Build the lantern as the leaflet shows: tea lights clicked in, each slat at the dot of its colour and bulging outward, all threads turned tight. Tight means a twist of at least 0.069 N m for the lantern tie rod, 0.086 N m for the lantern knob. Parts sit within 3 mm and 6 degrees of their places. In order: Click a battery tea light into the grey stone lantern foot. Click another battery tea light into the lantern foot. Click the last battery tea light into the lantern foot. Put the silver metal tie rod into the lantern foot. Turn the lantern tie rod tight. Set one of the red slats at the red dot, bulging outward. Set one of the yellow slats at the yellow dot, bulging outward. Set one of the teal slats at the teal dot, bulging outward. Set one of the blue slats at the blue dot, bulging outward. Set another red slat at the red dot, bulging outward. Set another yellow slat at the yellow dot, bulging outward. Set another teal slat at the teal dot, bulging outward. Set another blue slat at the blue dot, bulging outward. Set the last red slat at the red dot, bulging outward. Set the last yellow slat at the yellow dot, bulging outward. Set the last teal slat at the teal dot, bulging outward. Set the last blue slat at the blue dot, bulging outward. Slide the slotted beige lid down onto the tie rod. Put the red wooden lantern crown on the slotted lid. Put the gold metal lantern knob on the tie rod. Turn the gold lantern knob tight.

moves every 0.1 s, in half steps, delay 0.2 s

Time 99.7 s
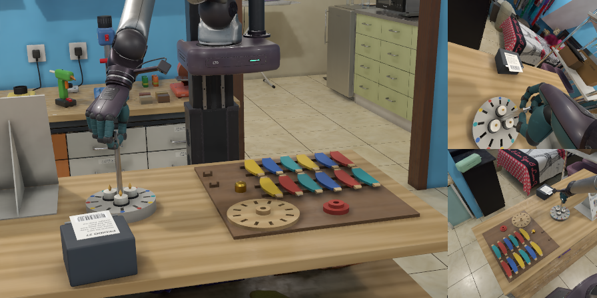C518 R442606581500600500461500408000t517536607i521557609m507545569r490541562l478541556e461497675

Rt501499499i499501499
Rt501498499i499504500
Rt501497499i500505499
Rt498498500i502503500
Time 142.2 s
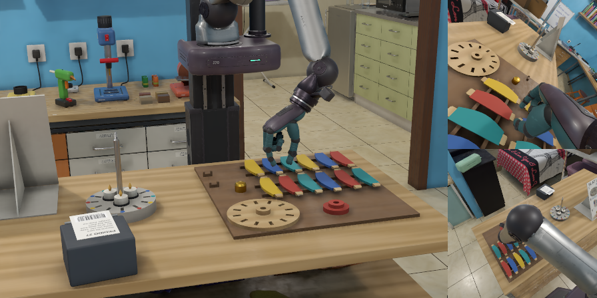C518 R536629617501600493402500478014t515527624i515566626m506544574r490540566l478539560e545504675

hold
hold
R498500501
hold
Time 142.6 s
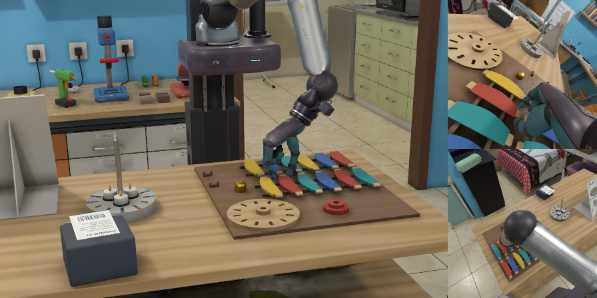C518 R536636617501600493402500478014t515527624i515566626m506544574r490540566l478539560e547509673

hold
Rt500505500i500494500
hold
Rt500505500i500494500
Rt500504500i501494500
Rt500504500i501494500
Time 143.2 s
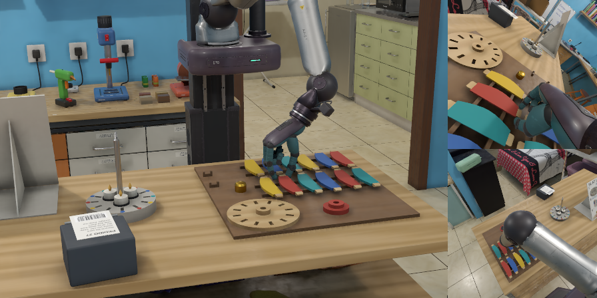C518 R536636617501600493403500478008t515530624i515562626m506544574r490540566l478539560e547509673

Rt500502499i500496499r500500499
R498490501t500503499i500497498m500500498r500500498l500501498
R498476501m501500497r500500497
R498446501l501501498
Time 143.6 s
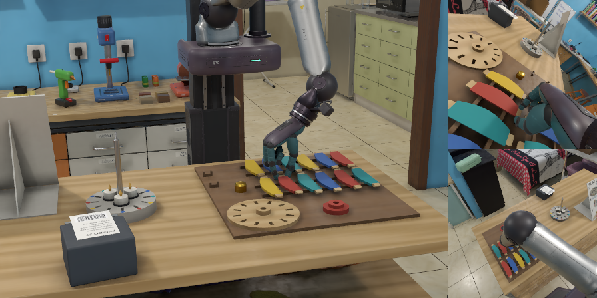C518 R536636617501600493403500478005t515531625i516559626m506544574r490540566l478539560e547509673

R498414501m500499498l501500498
R498380501e463416535
R497356502e452402544
R497352502
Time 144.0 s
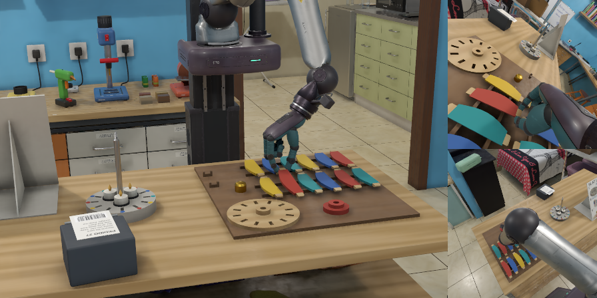C518 R536630617501600493403500478005t515531624i516559625m507544572r490540563l479540557e546504675

R497364502
R499398503
R498438501
hold
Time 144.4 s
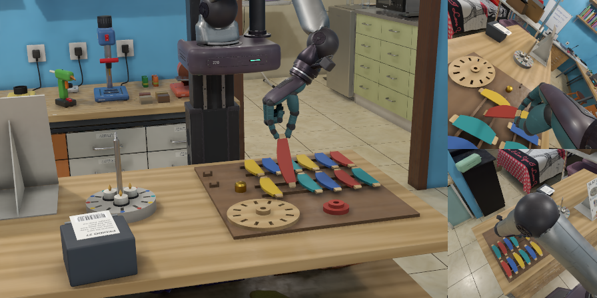C518 R536607617502600493403500478005t515531624i516559625m506543571r490540563l479540557e538489683

hold
hold
hold
R496466500t502507498i501495499m500500498r500501498l500500499
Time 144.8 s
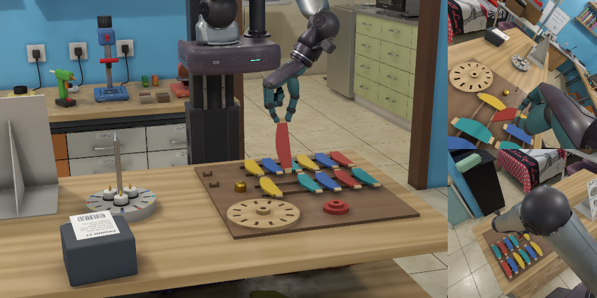C518 R536600617501600493403500478005t515531624i516559625m506543571r490540563l479540557e536485686

R489432498i501494499m500500497l500501498
R462400489503500501500t501507498m500500497r500500497
R427390478507500500500t500507498i501493498m500500497r500500497l500501498
R389402463510500501500m500500497l500500498
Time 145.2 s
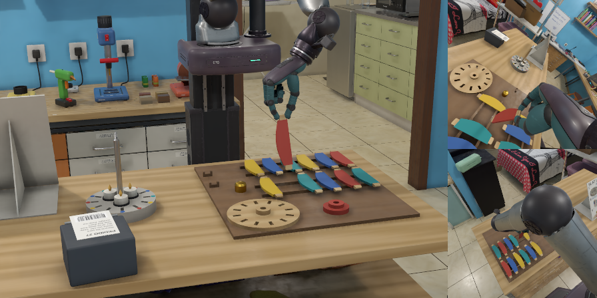C518 R536594617501600493403500478004t516533624i516559626m506544569r490541561l479540555e533481689

R364422453511500502500r499501498l500501498e430476497
R349440449511502502500e431488484
R344448447511502502500m500501498
R342452448511502502500
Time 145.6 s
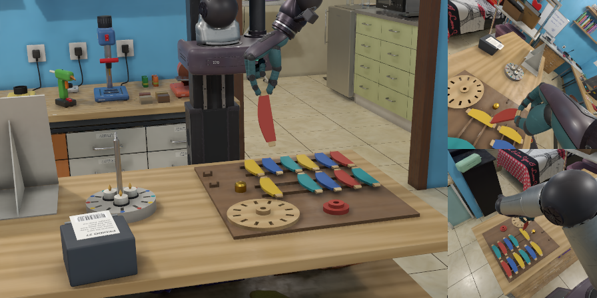C518 R522581612501600498403500478004t515532624i516559626m506544566r490541559l478541553e525477690

R341454447511500502500
R341456447509500504500
R341456447509500504500
R341454447509502504500
